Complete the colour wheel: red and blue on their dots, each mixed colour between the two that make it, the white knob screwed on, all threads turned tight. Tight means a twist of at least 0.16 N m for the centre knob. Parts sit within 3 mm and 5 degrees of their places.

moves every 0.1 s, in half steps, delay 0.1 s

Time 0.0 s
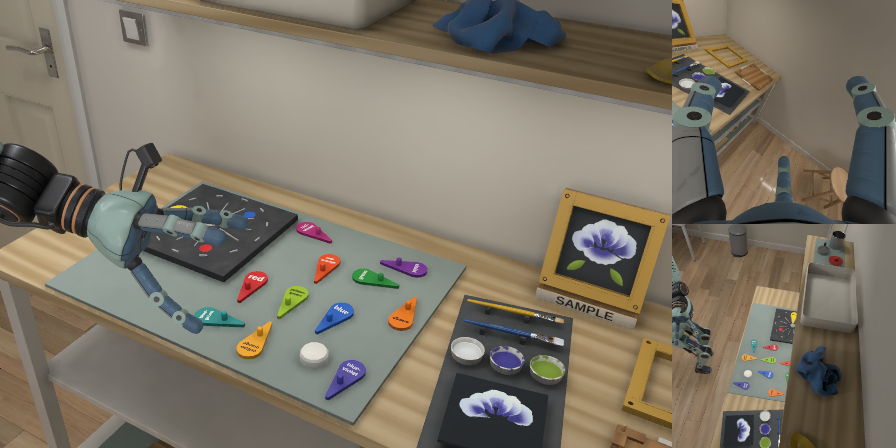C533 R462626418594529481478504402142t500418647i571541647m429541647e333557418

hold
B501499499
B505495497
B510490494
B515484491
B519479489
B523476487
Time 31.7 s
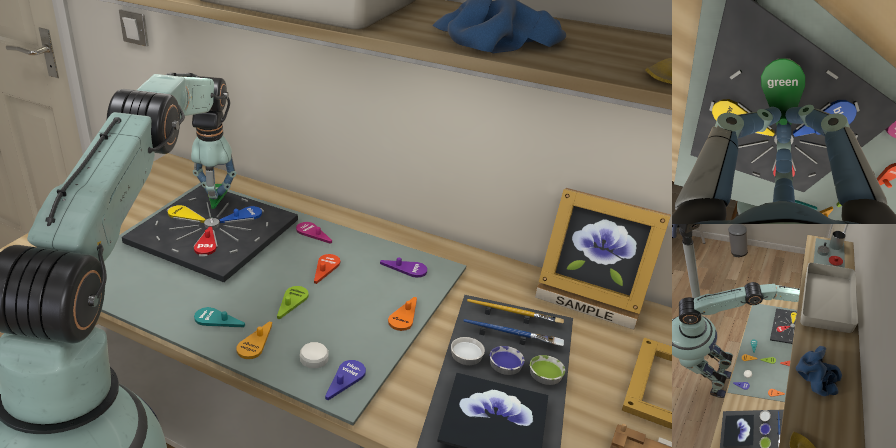C533 R428713611499600504586503449007t500487645i510505645m490505644e416629524

hold
hold
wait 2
R501512498503500499500
R499522497504500497500
R498522499
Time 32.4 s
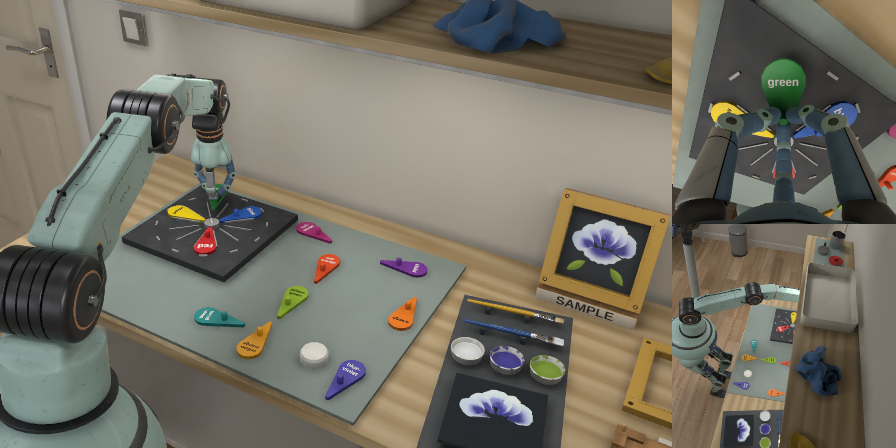C533 R428715611499600505586503449007t500487645i510506645m490505645e416628524

R499518502
R502514501501500498500
R501510498
R499504493498500499500
R500502488497500501500
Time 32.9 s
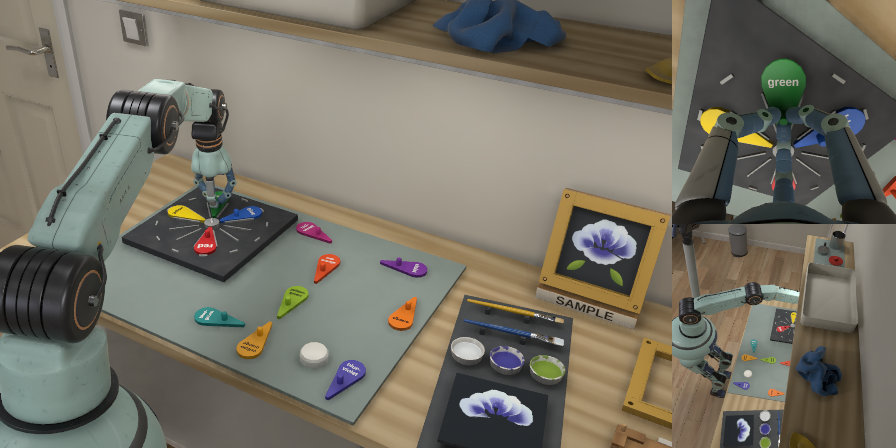C533 R428719611501600507586503450007t500487645i510506645m490505645e416629524

R500504491495500502500
R501504498493500501500
R501504503494500499500
hold
hold
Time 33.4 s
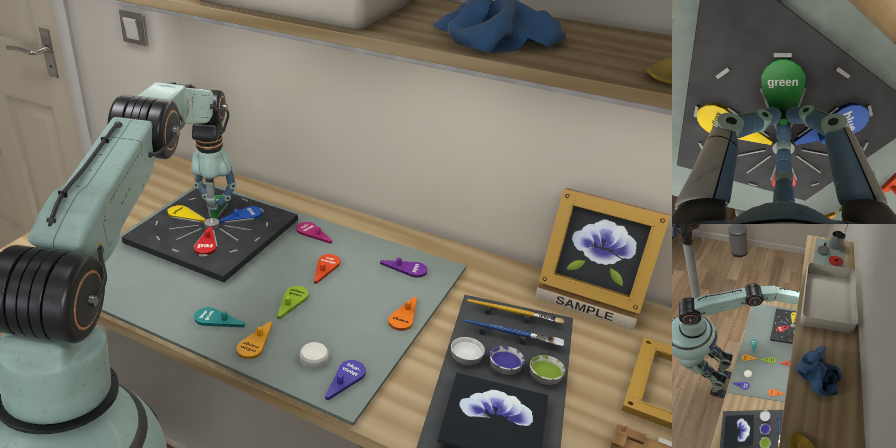C533 R428720609501600502586500449007t500487645i510506645m490505645e416632525

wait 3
R500500500t500503498i496498498m503498498
R500498500t500499500i499500500m501500500
R500496500t500498500i502501500m498501500
R500492500t500496500i504502500m496502500
R501480498t500489500i510506500m489506500
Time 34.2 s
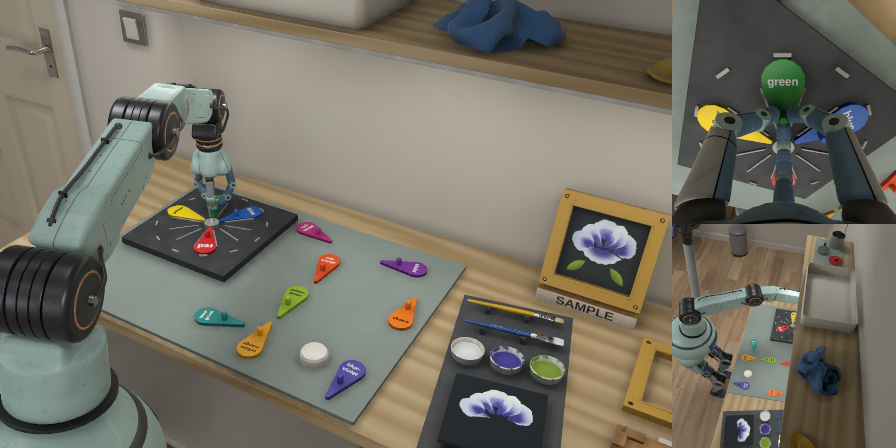C533 R428720609501600502586500449011t500485645i511506645m489506645e416632525

R505470496t500484501i515509501m484509501
R519468485504500500500t500486501
R535472473513502498500t500492501i509505501m491505501
R553476456525506496500m496503501
R567482441532508495500i502501501
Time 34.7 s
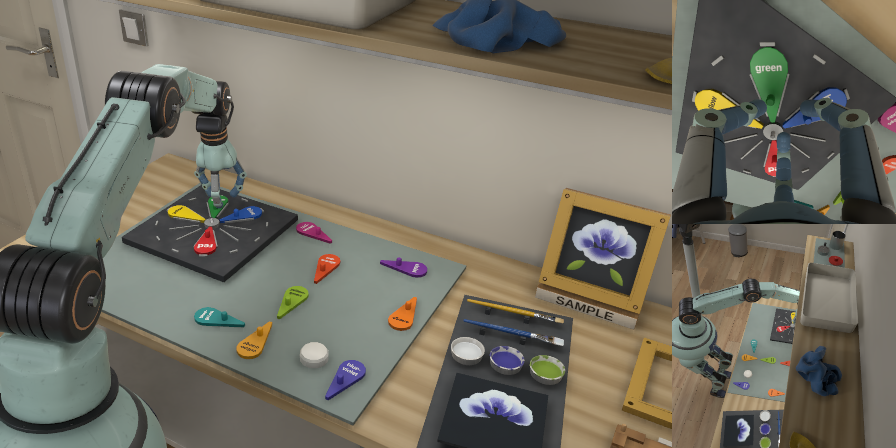C533 R432713606502600506586502449044t500469646i526515646m474515646e418620521

R580484428533508490500t500499500
R591488420532510488500
R595492417525510488500
R593496421515510490500
R594498424507510492500
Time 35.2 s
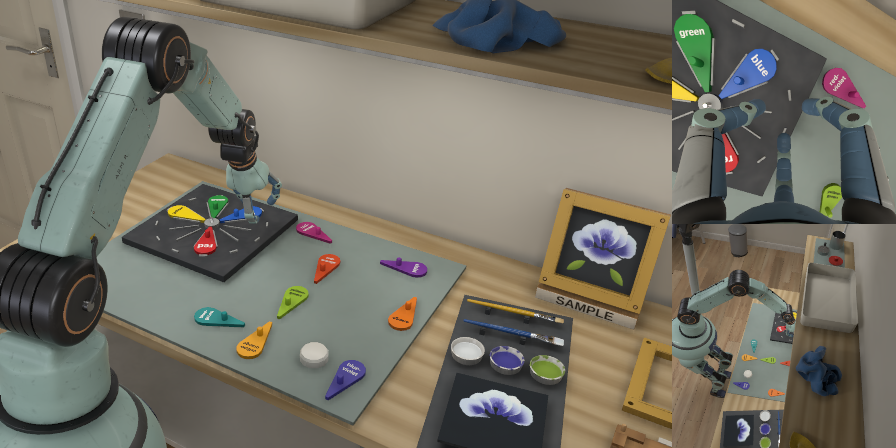C533 R457708585513593536582510443048t500468646i528516647m472516646e427592504

R596500425499510493500
R599500422496510495500
R598502421495510497500
R597502423496510495500
R596504425494510494500
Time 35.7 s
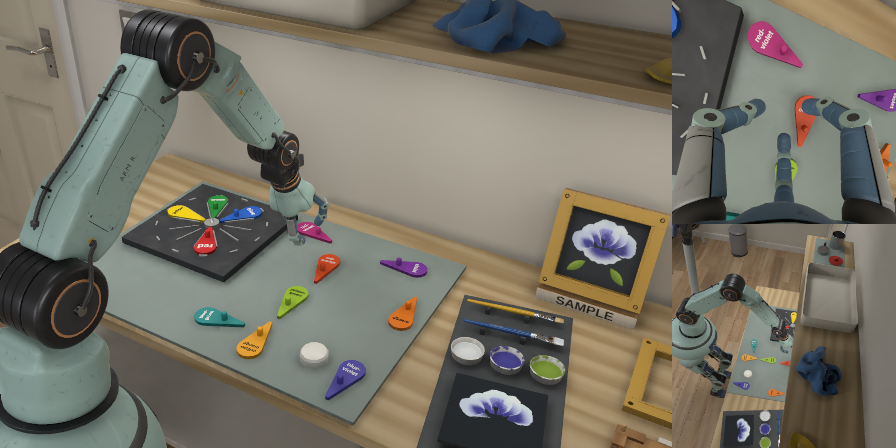C533 R484708564520592534576507436048t500467646i528516647m472516646e437587493

R598506424492510498500
R598508424487510502500
R598508424481510510500
R598510428476510519500
R600514429470510527500
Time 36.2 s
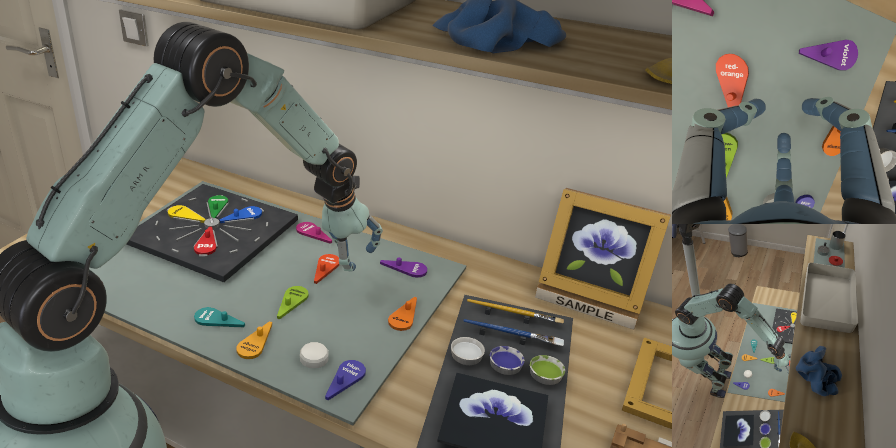C533 R511710542519596521570502429048t500467646i528516647m472516647e450589487

R600520429466508534500
R584520441468508533500
R560518457477506526500
R542518468484502516500
R529520477491500509500
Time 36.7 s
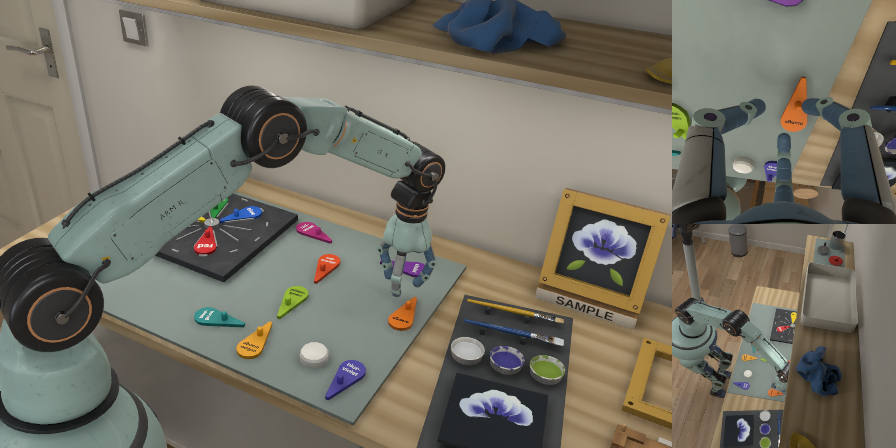C533 R532715526492600494565501424048t500467646i528516647m472516647e470613486

R517516486495500504500
R507512495
R503506499
R502502501
hold
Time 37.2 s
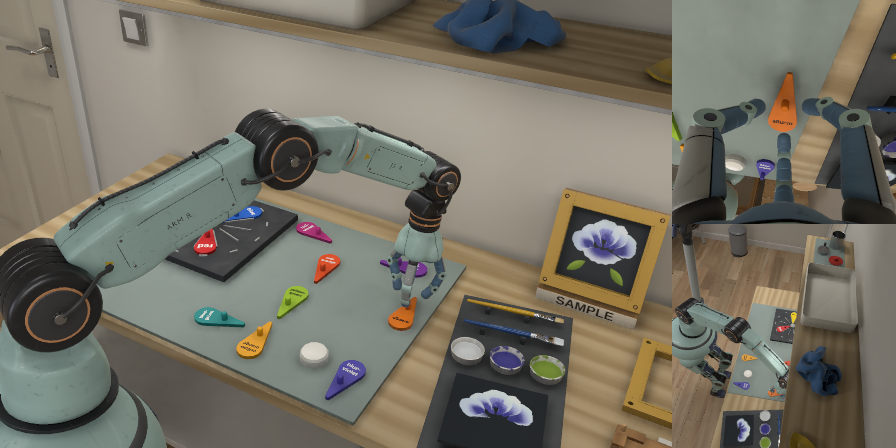C533 R536719523489599491565501424048t500467646i528516647m472516647e475622485

hold
R497510501500498500500t500503500i497498500m503498500
R497522501500494500500t500511500i489494500m510494500
R498526499500494500500t500511500m510494500
R500522500500496500500t500512500i489494500m510494500
R500516500t500512500i490494500m511494500
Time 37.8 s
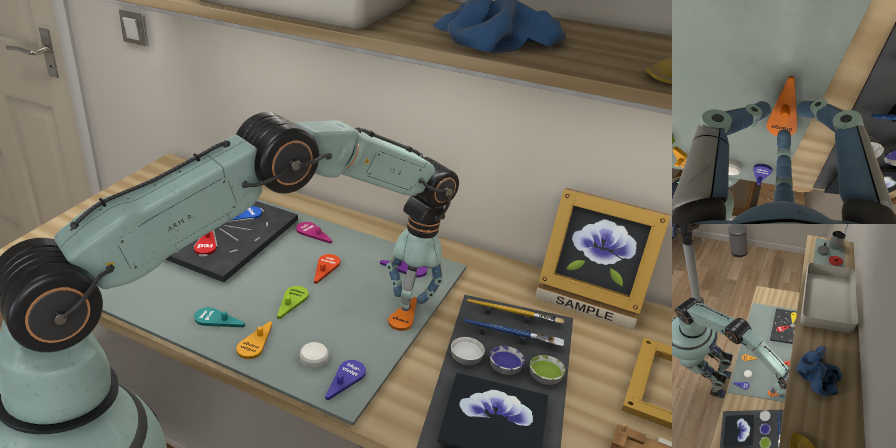C533 R535722523489599491567501426032t500476646i521512647m479512647e475623486

R500510500t500502499i496498498m503498498
R500504500t500505498i491495496m508495496
R500502500t500501500i498499499m501499499
Rt500505499i495497499m505497499
Rt500507498i493496497m508496497
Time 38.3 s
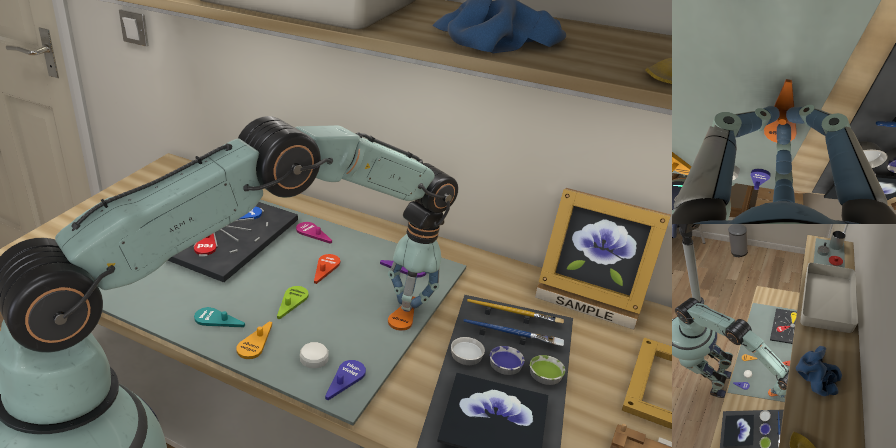C533 R535725523489599491568501426010t500485645i510506645m489506645e475625486

Rt500508496i491495495m510495495
Rt500507497
R500498500
R500484500
R496468503501500498500m508495496
R478458511506502494500
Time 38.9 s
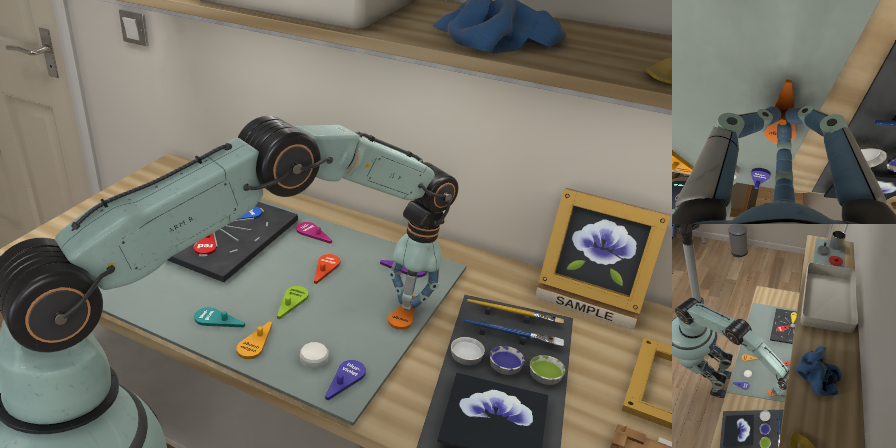C533 R535724523489599491568501426007t500487646i509506645m490506645e475624486

R455452519511506488500
R430452532520512477500
R407458541529516468500
R394464545532516470500
R391472545531516476500
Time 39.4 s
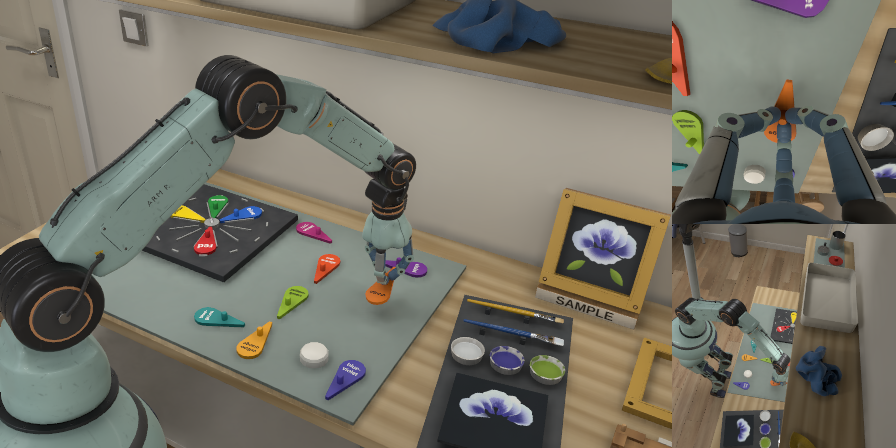C533 R521712531507600506562501421007t500487646i509505645m490506645e460597485

R391478550526516485500
R390482552522514494500
R388484555517514502500
R391486554511514508500
R391490554509514512500
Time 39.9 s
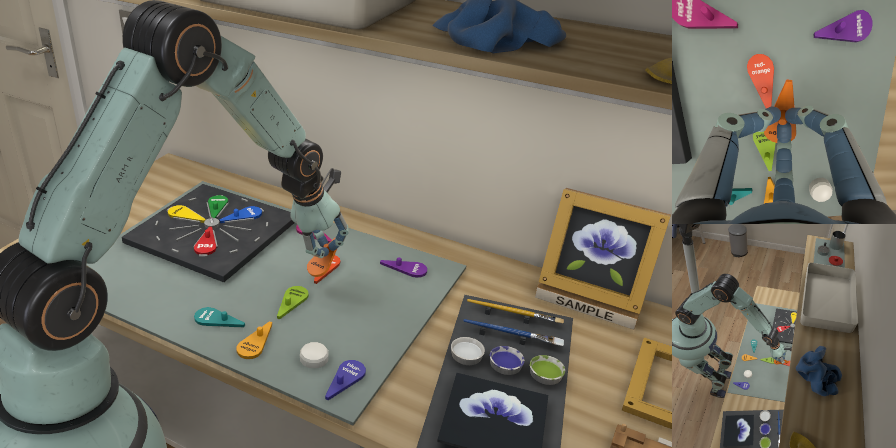C533 R491705545522594527550513414007t500487646i509505645m490506645e440581484

R391492554507514513500
R391494554506512515500
R390494556506512515500
R390498556502514517500
R389500558496514520500
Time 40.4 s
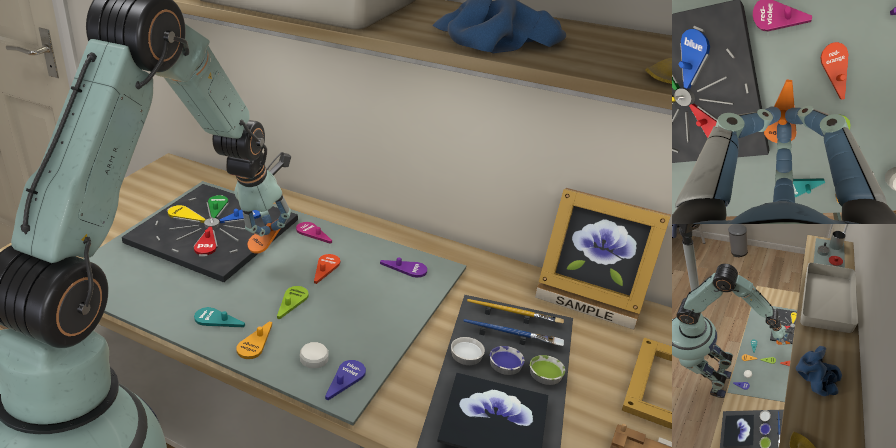C533 R461703560515594531537523410007t500487646i509505645m490506645e427578488

R394504556488512526500
R394506556480512528500
R392512560469512531500
R398518558464512533500
R413524551466510529500
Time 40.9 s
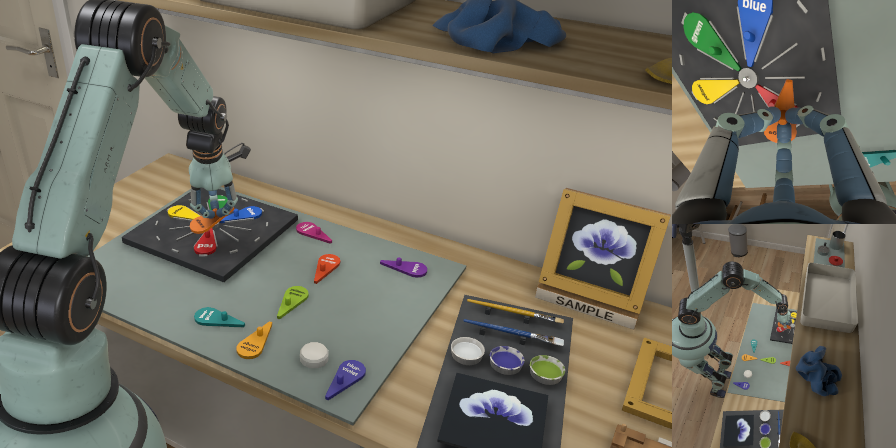C533 R434704574499598518522518404007t500487646i509505645m490506645e419586501

R434526537474506522500
R455528523486504513500
R474526513494502506500
R487520507
R496514503
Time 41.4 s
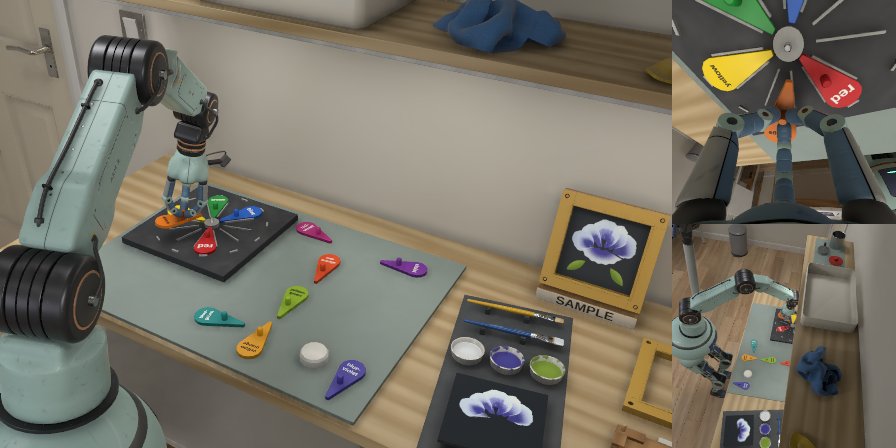C533 R414711584480598495513498401007t500487646i509505645m490506645e416603514

R500508500m508494495
R502504501
hold
R500500500
hold
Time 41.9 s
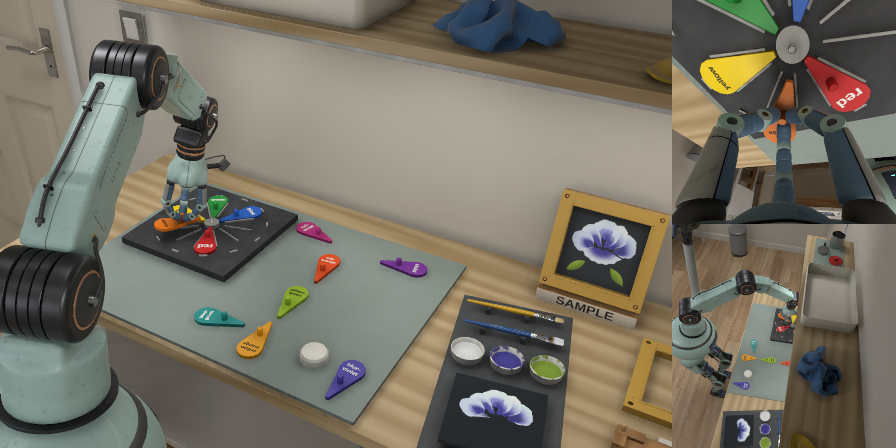C533 R413713585480598495513498401007t500487646i509505645m490506645e416604515

hold
R500514500502498501500
R499526502504496502500
R499528502
R500522500502498501500
R500516500
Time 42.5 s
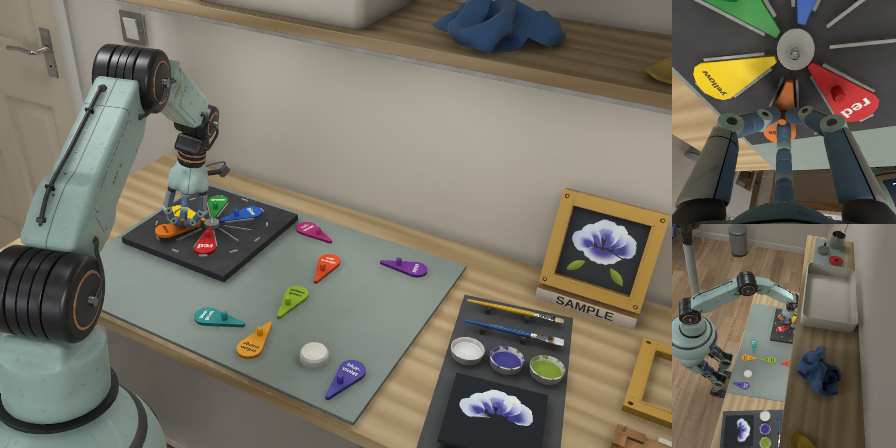C533 R413718585479598496515500401007t500487646i509505645m490506645e416606516

R500510500501500498500
R505504503
R511502506502500496500i494496497m509495495
R509506505503500495500
R502506501503500495500
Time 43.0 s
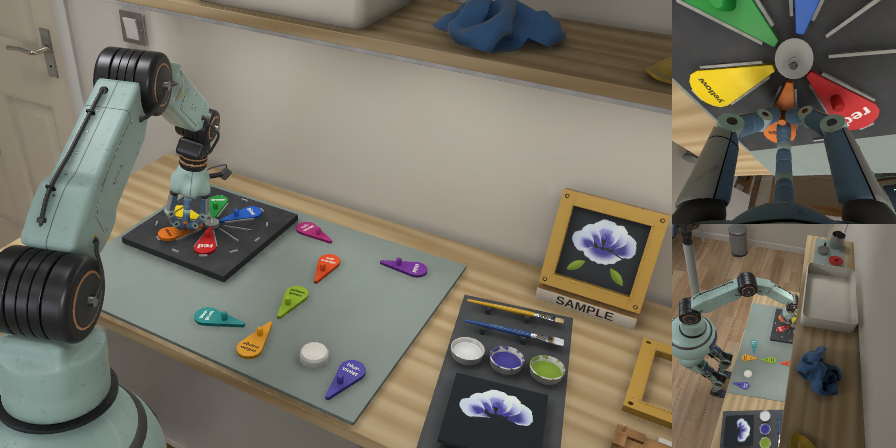C533 R414720586481598498516501401007t500487646i509505645m490506645e417608516

R498504499503500495500
hold
R498504499501500498500
hold
hold
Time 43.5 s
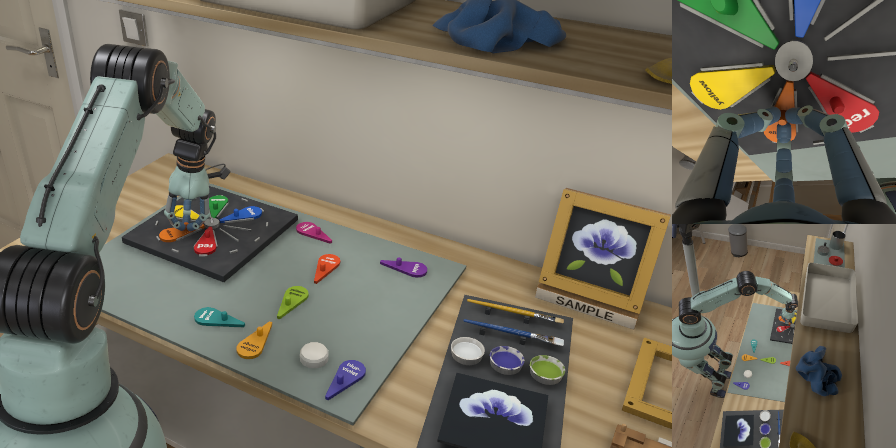C533 R414720586484599500516502401007t500487646i509505645m490506645e416607516

R500502500t500505497i495497497m506496496
Rt500502499i498499499m502499499
R500500500t500499500i501501500m499501500
R500494500t500497500i503502500m497502500
R501482498t500495500i504502500m496502500
R506468497501498498500t500482500i516509501m484509501
R527464492510484494500i516509501
R551468487521470486500i513507501
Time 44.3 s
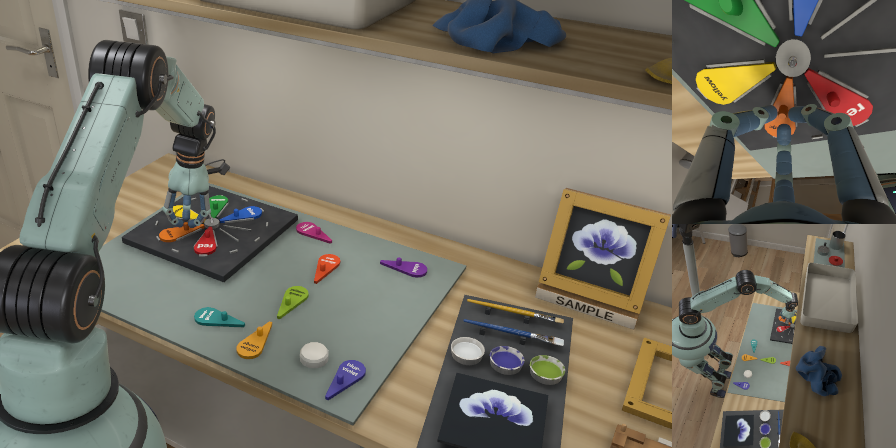C533 R415716586485599500516502401021t500479646i515509645m484509645e416604515

R579472481531456476500t500496501
R598480476537446465500
R608486472533440461500
R616488472526438460500
R617492473514440462500
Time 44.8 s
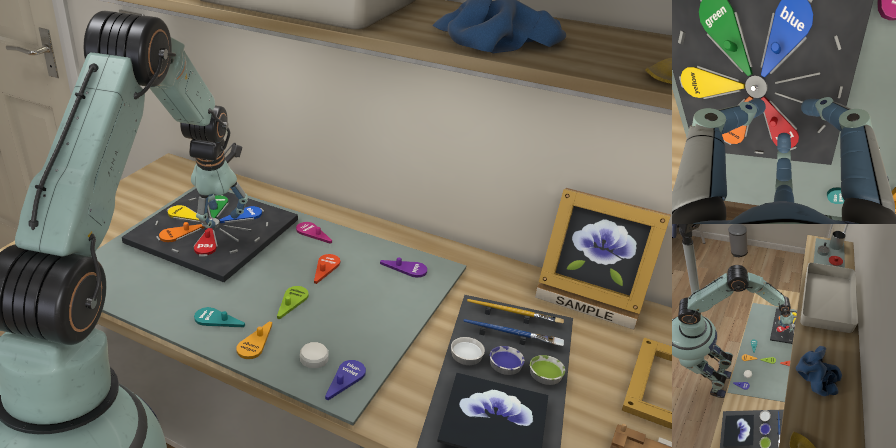C533 R438710581504597525559518421047t500467647i527516646m473516646e421589503

R617496473504442463500m499500500
R624498474496442466500
R623500476490444467500
R623502476489444466500
R622504473486444467500
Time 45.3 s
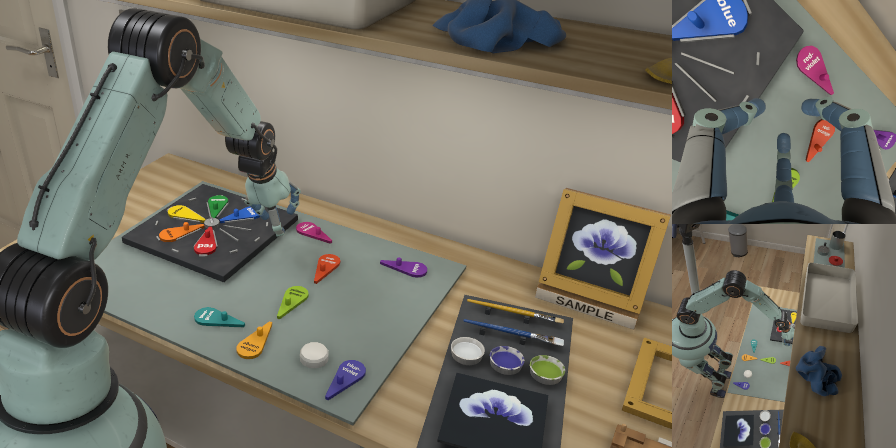C533 R468708574516592535592498462048t500467647i527516646m472516646e433588497

R619506474484444471500
R621508475479444475500
R623510476471444482500
R622514477463442489500
R614518483461444497500
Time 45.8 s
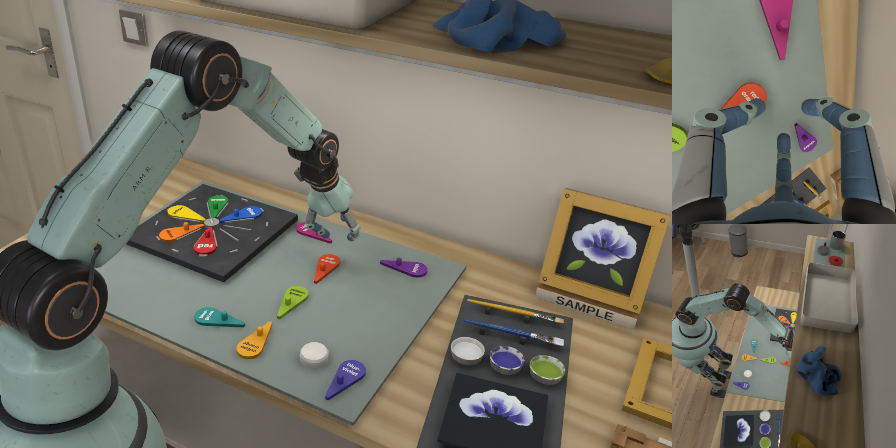C533 R505710566521594528593472522048t500467647i527516646m472516646e448597496

R603518483461450504500
R583518486468460508500
R558516490478472506500
R534514496489486503500
R524514497495496502500
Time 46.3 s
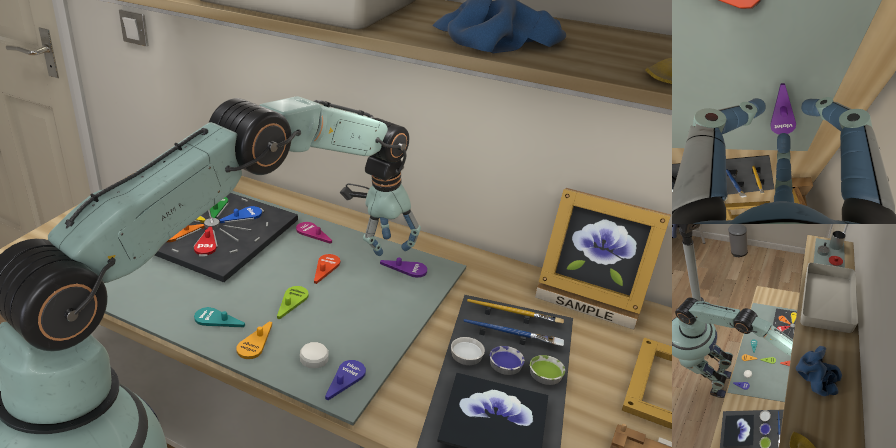C533 R528715561510599506576488564048t500467647i527516646m472516646e464625500

R517514498
R507512499
R502506501
hold
hold
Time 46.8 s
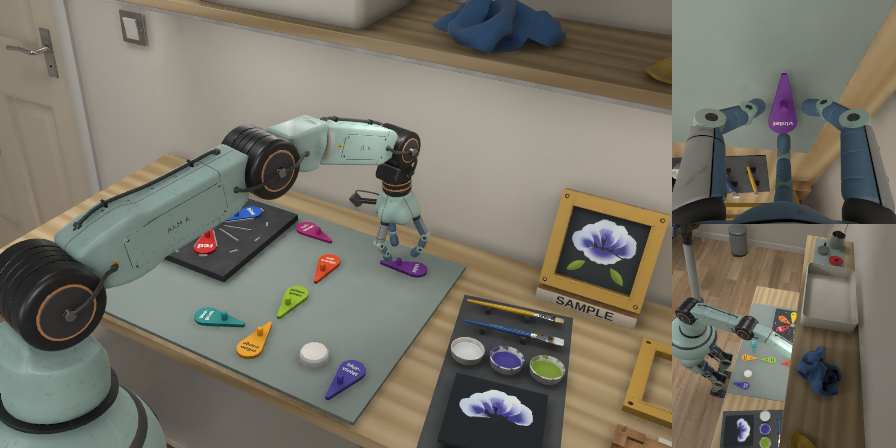C533 R533719560509600502574492567048t500467647i527516646m472516646e467634500

R502512501498502499500t500512499i491495500m509495500
R504524502498506499500t500513499i490495500m510495500
R504530502t500513499i490494500m510495500
R502524501t500511500i490494500m510494500
R500518500501502498500t500507500i493496500
